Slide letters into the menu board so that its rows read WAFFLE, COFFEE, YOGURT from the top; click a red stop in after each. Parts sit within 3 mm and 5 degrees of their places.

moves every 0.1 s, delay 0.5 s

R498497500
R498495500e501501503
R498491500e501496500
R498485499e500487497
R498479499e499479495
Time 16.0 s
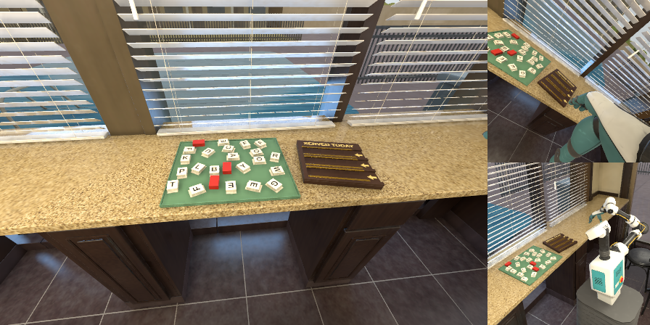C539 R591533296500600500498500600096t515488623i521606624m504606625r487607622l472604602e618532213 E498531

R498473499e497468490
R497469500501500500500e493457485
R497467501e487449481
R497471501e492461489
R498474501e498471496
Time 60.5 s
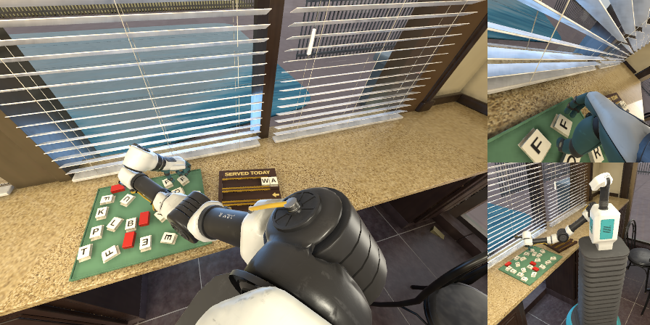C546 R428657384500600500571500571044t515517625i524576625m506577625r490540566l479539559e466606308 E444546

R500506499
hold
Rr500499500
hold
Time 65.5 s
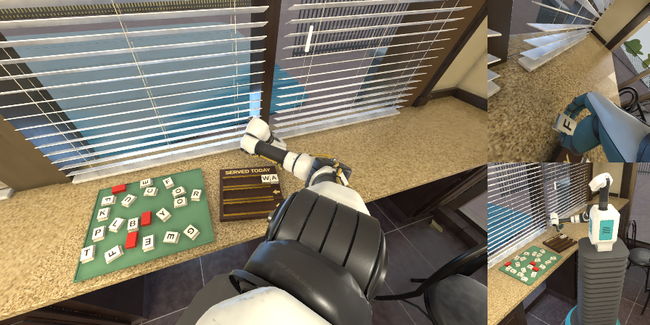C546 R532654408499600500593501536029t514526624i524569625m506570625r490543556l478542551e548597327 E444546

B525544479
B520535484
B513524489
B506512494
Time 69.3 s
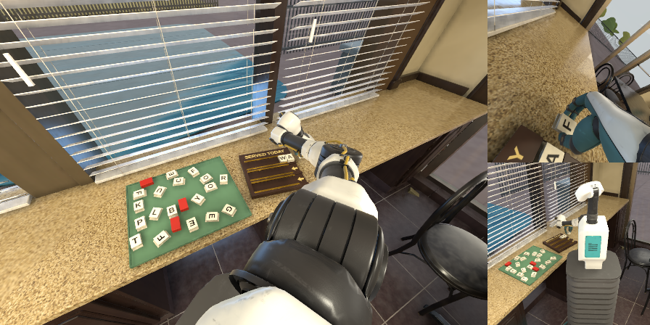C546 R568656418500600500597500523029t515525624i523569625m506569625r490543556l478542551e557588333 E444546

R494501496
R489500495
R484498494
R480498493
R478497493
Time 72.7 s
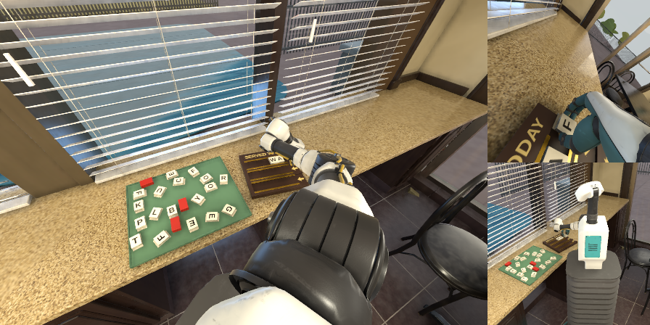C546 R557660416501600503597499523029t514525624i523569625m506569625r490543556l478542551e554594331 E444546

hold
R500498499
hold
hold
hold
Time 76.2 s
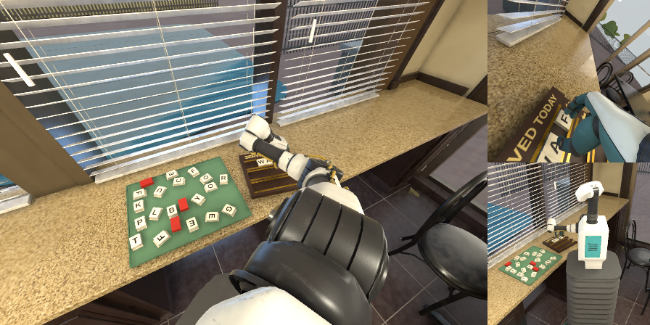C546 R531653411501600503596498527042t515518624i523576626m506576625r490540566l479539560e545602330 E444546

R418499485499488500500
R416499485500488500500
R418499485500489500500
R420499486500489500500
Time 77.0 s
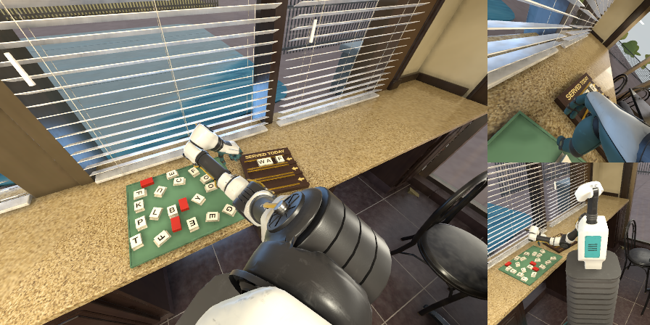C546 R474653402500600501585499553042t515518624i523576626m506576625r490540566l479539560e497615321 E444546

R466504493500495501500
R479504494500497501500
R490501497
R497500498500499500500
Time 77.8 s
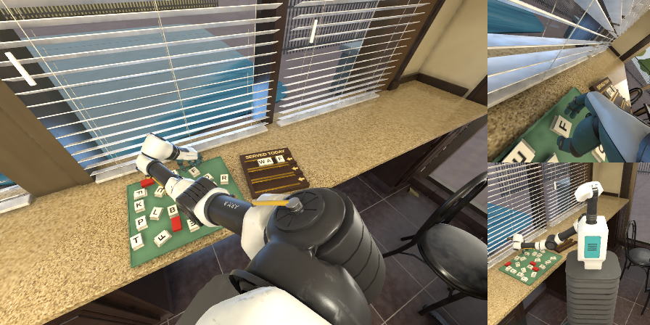C546 R437656396501600500574499567042t515518624i523576626m506576625r490540566l479539560e469602316 E444546

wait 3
R504499499
R506500499
R508503499
R508506499500500501500
R506510499
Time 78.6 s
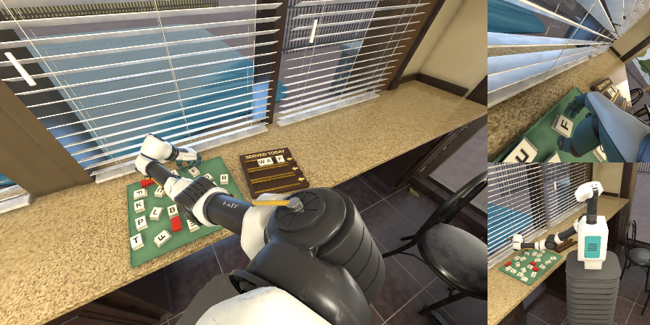C546 R437657396501600500574499567042t515518624i523576626m506576625r490540566l479539560e469601316 E444546

R503510499
R501508499
R500505499
hold
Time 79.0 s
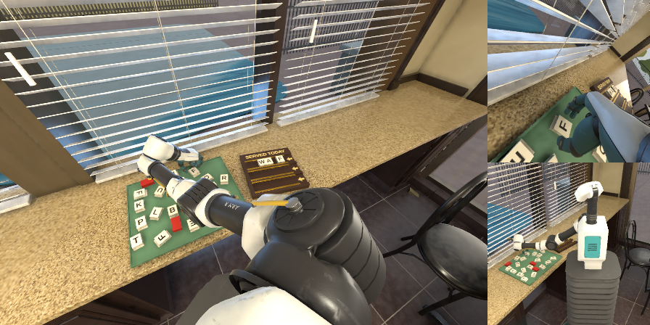C546 R439658396500600500574500567042t515518624i523576626m506576625r490540566l479539560e471604316 E444546

hold
hold
Rt500506500i500494500m500495500
Rt500512500i500488500m500489500
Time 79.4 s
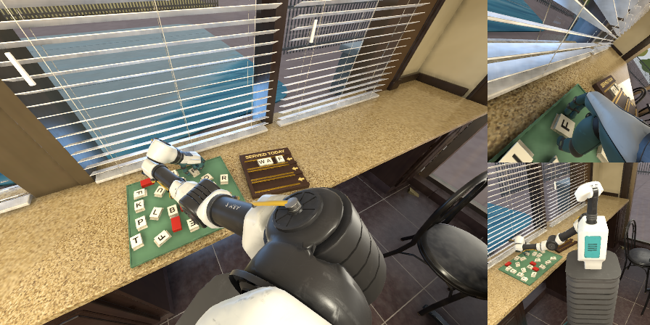C546 R440662397500600500574500567042t515518624i523576626m506576625r490540566l479539560e471604316 E444546

Rt500508500i500491500m500492501
Rt500504499i500499499m500499499l500500499
Rt501511497i499497498m500498498r500500498l500500498
Rt502518495i499494498m500495497r500500497l501500497
Rt502516496m500493498r500500497
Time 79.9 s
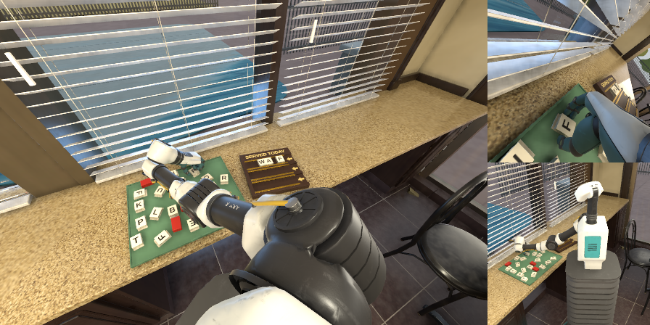C546 R440663397500600500574500567032t515524625i524570626m506570625r490540566l479539560e471604316 E444546

R500492498t501516496i499490498m500491498r500500497l501501497
R501485498r500500497
R502477499r500500497l500500498
R506474500i499491498r500500497l500500498
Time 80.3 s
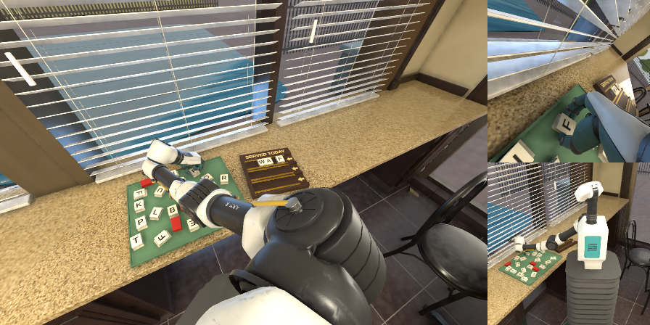C546 R440663397500600500574500567029t515526624i523570625m506570625r490540564l479539558e471604316 E444546

R513479501500502500500
R523486502500503500500m499492497r500501498l500501498
R534493504500504500500
R544496506500505499500
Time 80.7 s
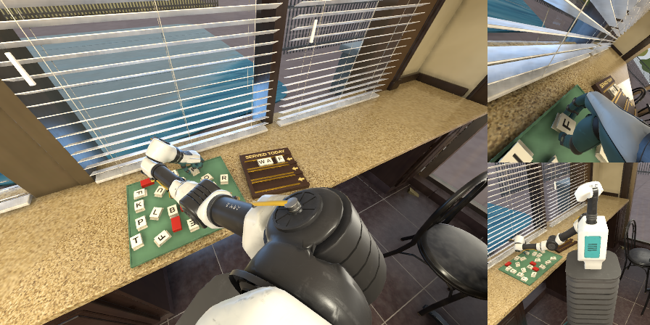C546 R440658397500600500574500567029t515526624i524569625m507569625r490540560l479540555e472604316 E444546

R553498508500507500500r499501499l500501499
R559498509500508500500
R566498510500509500500
R570498511500509500500r500501499
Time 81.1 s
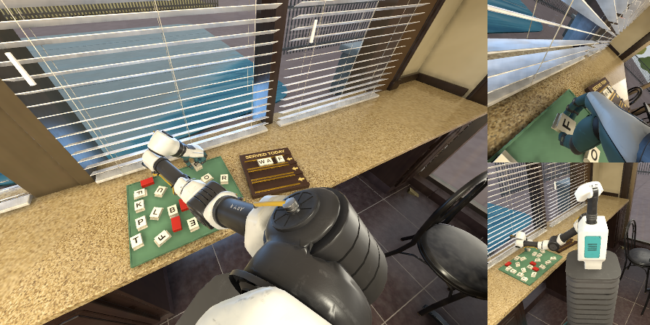C546 R448653398500600500576500565029t515525624i524569625m506569625r490541558l479540552e478608317 E444546

R575497512500509500500
R577497512500510500500
R578497512500510499500
R577498512500510499500
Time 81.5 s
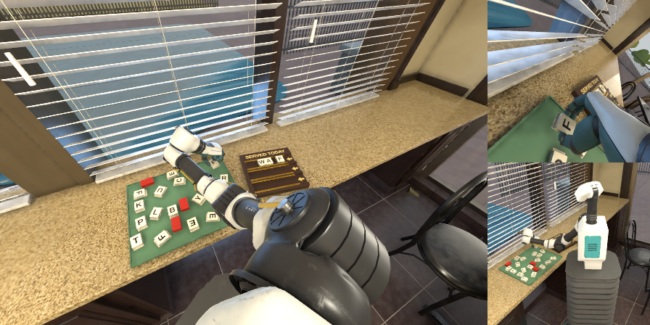C546 R470653401500600500582500557029t515525624i523569625m506569625r490541557l478541551e495614320 E444546

R576498512500510499500
R575497512500510500500
R570497511500509500500
R565498510500508500500
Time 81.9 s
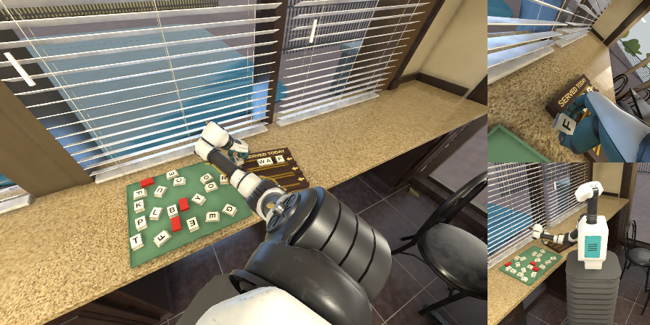C546 R499653406500600500589500546029t515525624i523569625m506569625r490542556l478541551e520614326 E444546

R558500508500507500500
R552501508500507500500
R543502506500506500500
R534503505500504500500
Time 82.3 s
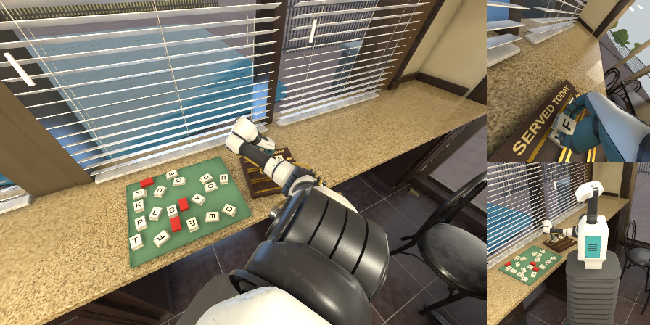C546 R528653411500600500594500534029t515525624i523569625m506569625r490542556l478541551e543603330 E444546

R522503502500503499500
R512502500
R504500499
hold
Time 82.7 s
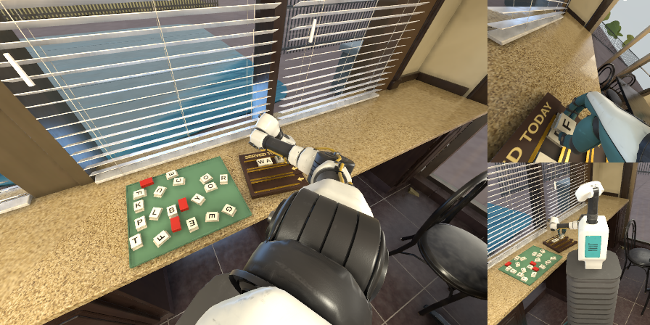C546 R548654414500600500597500525029t515525624i523569625m506569625r490542556l478541551e554592332 E444546

hold
hold
hold
R499498498
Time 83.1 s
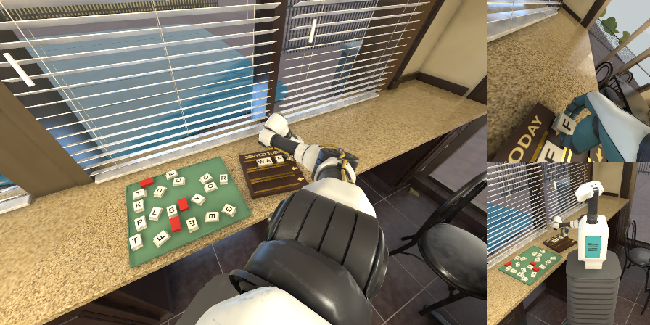C546 R555655415500600500597500523029t515525624i523569625m506569625r490542556l478541551e555591332 E444546

R498498498
hold
R499497498
hold
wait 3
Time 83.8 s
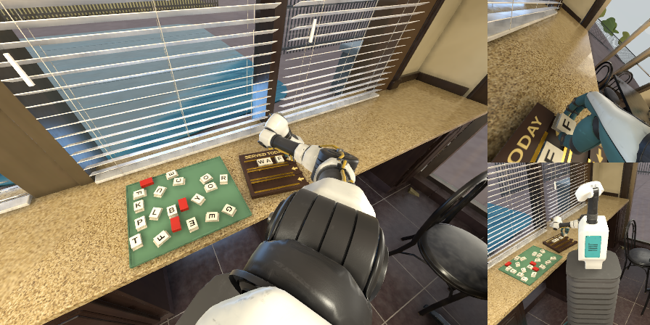C546 R554656415500600500597500523029t515525624i523569625m506569625r490542556l478541551e555591332 E444546

R500500499
R500501499500499499500
R500503499
R500504498
R500505498
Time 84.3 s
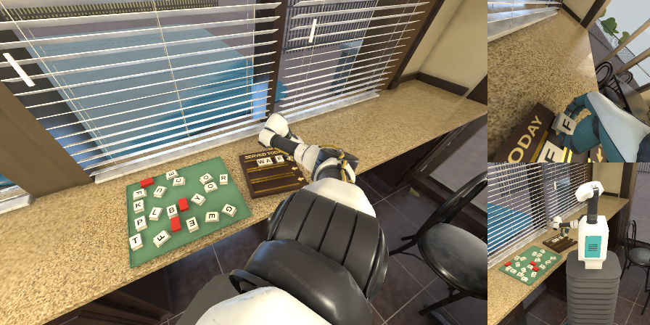C546 R554655415500600500597500523029t515525624i523569625m506569625r490542556l478541551e555591332 E444546

R500504498
R500503499
R500502498
R499501498
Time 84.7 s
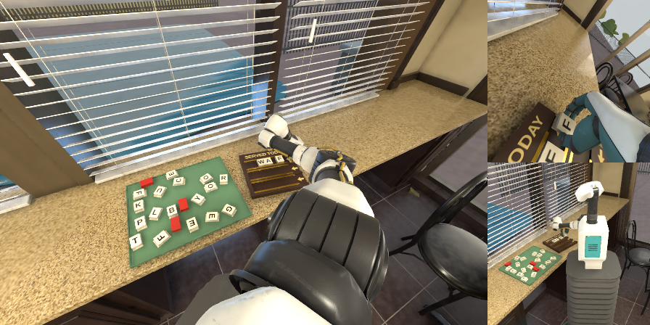C546 R555657416501600500597499523029t515525624i523569625m506569625r490542556l478541551e554593332 E444546

hold
hold
hold
Rt500512497i499494499m500494498r500501499
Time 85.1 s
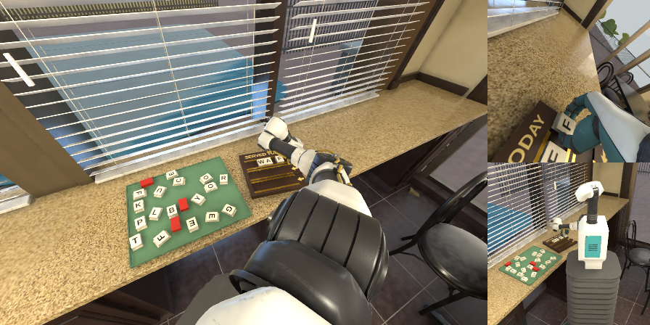C546 R555659415501600500597499523029t515525624i523569625m506569625r490542556l478541551e552595331 E444546

Rt500504499i500498499m500498499r500501500
Rt500499500i500501500m500501500r500499500
Rt500497500i500503500m500503500r500499500
Rt500495500i500505500m500505500
Rt500494500i500505500m500505500r500500503l500499501
Rt500496500i500503500m500503500r500499504l500498505
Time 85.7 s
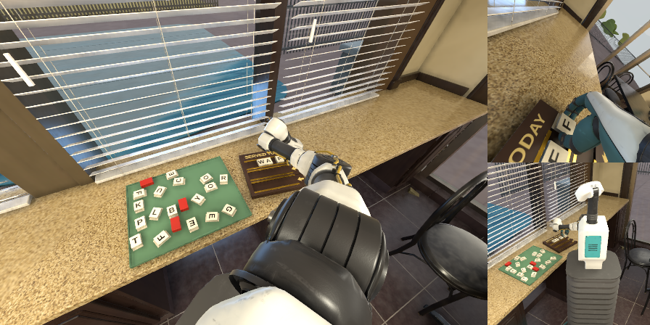C546 R555660415501600500597499523029t515525624i523569625m506569625r490543556l478541551e552595331 E444546

Rr500499508l500499504
hold
R499497498l500500502
R497497498r500500502
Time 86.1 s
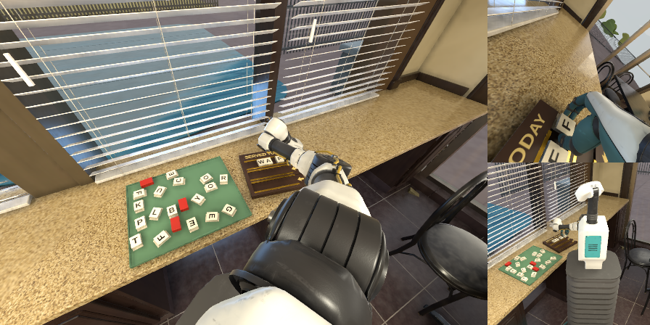C546 R555660415501600500597499523038t515521624i523574625m506574625r490542556l478541551e552595331 E444546

R493497497
R488498495l501500502
R483498494
R479498493
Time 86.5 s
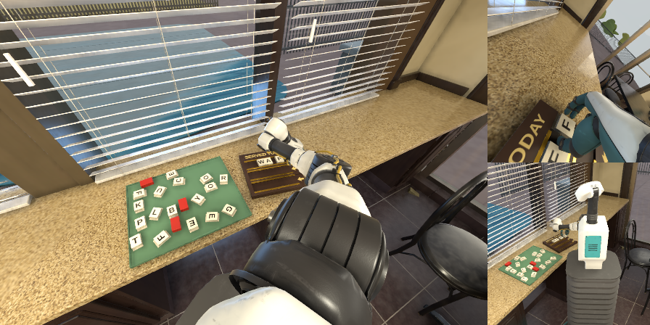C546 R555660415501600500597499523042t515518624i523575625m506576625r490540564l478540556e552595331 E444546

R476498493l500499501
R477498493
R481498494
R485497495
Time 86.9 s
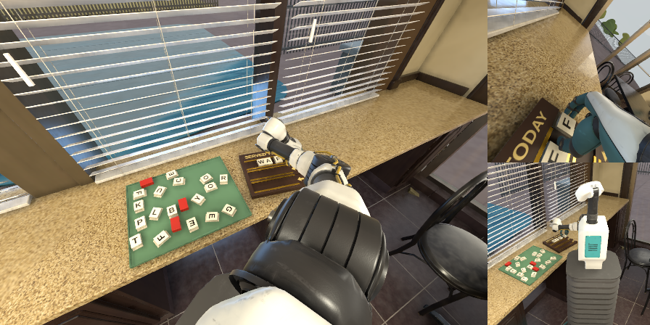C546 R552659415501600500597499523043t515518624i523575625m506576625r490540566l478540558e551597331 E444546

R491491496
R495484497
R496480497500498500500
R494483496500496500500
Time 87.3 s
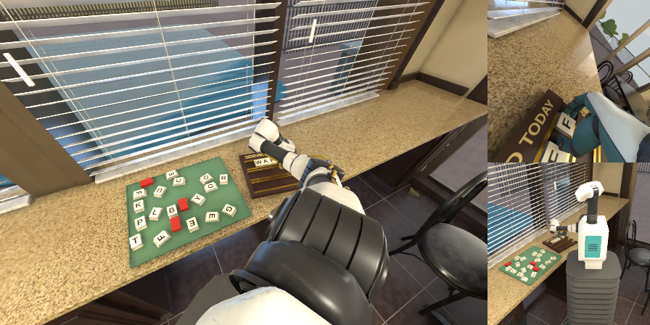C546 R543659413501600500597499523043t515518624i523575625m506576625r490540566l478539559e547600330 E444546

R487489492500492500500
R479495487500487500500
R470498481500481500500
R463499477500476500500
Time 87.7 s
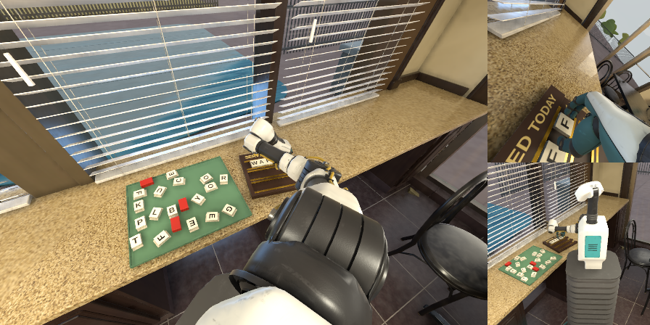C546 R540656412501600500597499524043t515518624i523575625m506576625r490540566l478539559e549599331 E444546

R456498473500472500500
R449498470499468500500
R443499467499465501500
R439500465499462501500
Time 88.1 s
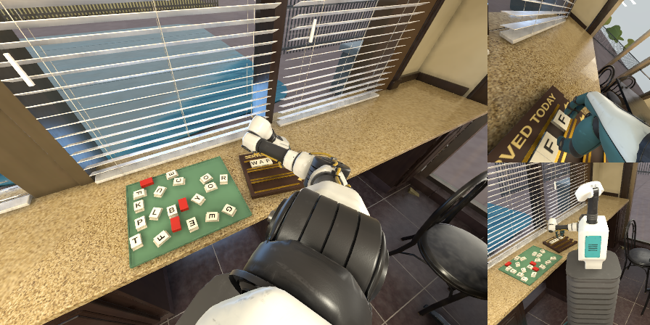C546 R534653409501600500593499536043t515518624i523575625m506576625r490540566l478539559e554596329 E444546

R435500463500459501500
R432499462500457500500
R430499461500456500500
R427499459499455500500
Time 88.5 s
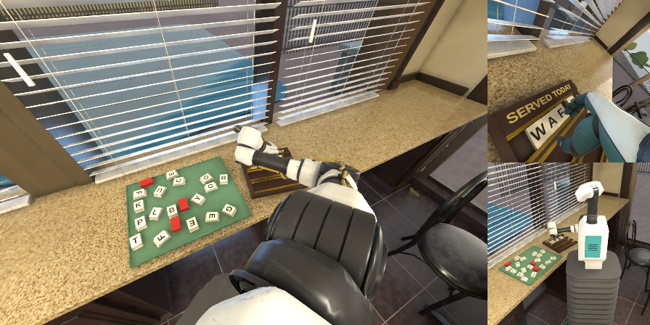C546 R517653399502600501573498569043t515518624i523575625m506576625r490540566l478539559e557600324 E444546

R427499459499454500500
R428499459500454500500
R430500460500455501500
R431500460500456501500
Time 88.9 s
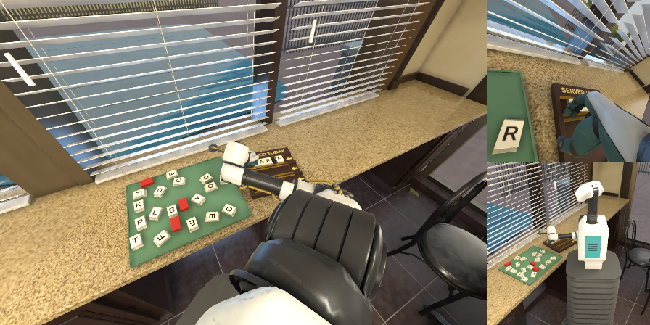C546 R492653385501600501526499597043t515518624i523575625m506576625r490540566l478539559e549616312 E444546

R433500462499457500500
R436500464499459500500
R441500466499462500500
R446500468500465500500
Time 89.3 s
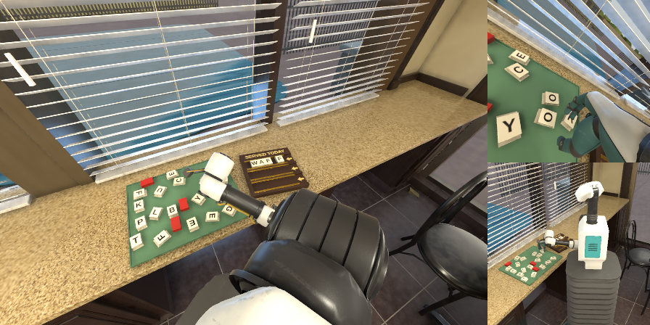C546 R464653370501600501466500594043t515518624i523575625m506576625r490540566l478539559e531629299 E444546

R452502471500468500500
R458503475499472500500
R466505479499478500500
R473505484500483500500
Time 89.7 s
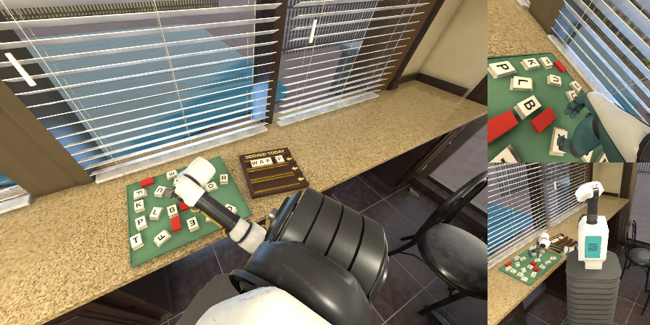C546 R438653356500600500421500562043t515518624i523575625m506576625r490540566l478539559e511632291 E444546

R483505489500489501500
R490503493500493501500
hold
hold
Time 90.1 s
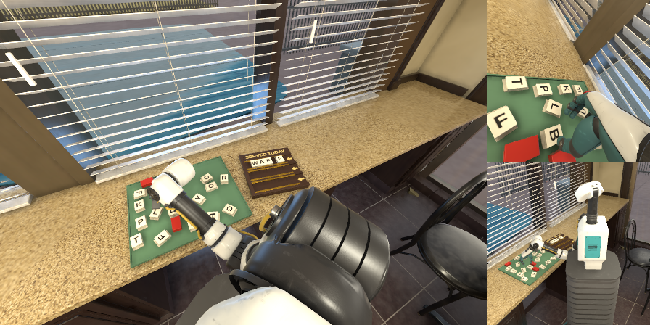C546 R420654346501600500403501526043t515518624i523575625m506576625r490540566l478539559e496630289 E444546

hold
hold
hold
hold
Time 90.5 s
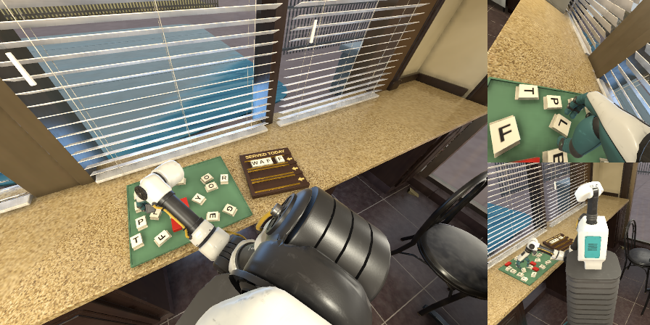C546 R414656343500600500401500511043t515518624i523575625m506576625r490540566l478539559e492629289 E444546

R501499500
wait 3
R498500499
R496501500
R495504501
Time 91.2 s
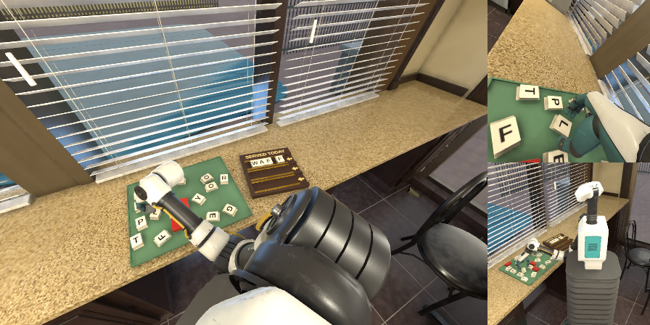C546 R414656343500600500401500511043t515518624i523575625m506576625r490540566l478539559e492629289 E444546

R495506502
R496509501
R498510500
R500509499500500500500
R501506498
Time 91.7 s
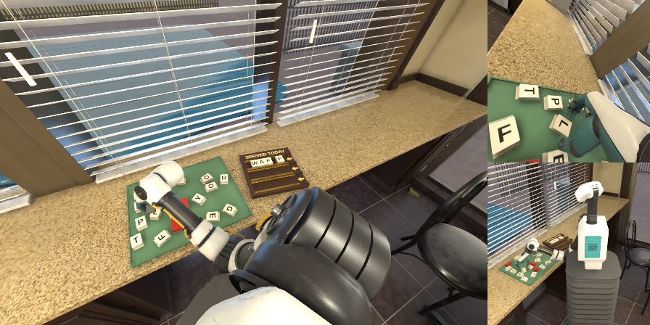C546 R413657343500600500401500511043t515518624i523575625m506576625r490540566l478539559e491629289 E444546

hold
R500500499
hold
hold
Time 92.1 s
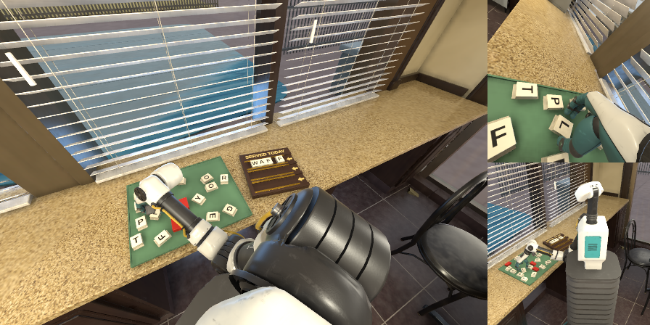C546 R412661344500600500401500511043t515518624i523575625m506576625r490540566l478539559e491629289 E444546

hold
Rt500512500i500489500m500488500
hold
Rt500502500i500499500m500499500
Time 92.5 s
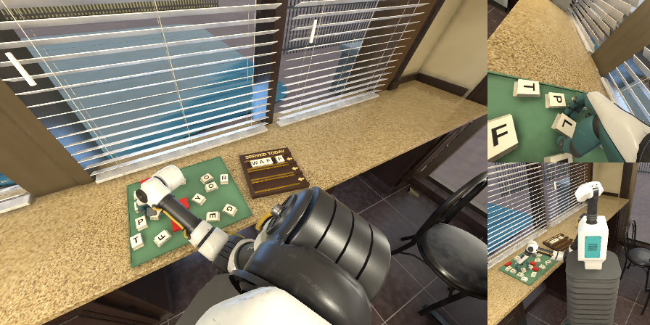C546 R412663344500600500401500511043t515518624i523575625m506576625r490540566l478539559e492629289 E444546

Rt501506498i500500499m500500498r500500499l501500499
Rt501514496i499496498m500496497r500500497l501500497
Rt502516496i499492498m500493497
R500495498r500500497l501500497
R500489498i499491498m500492498r500500497
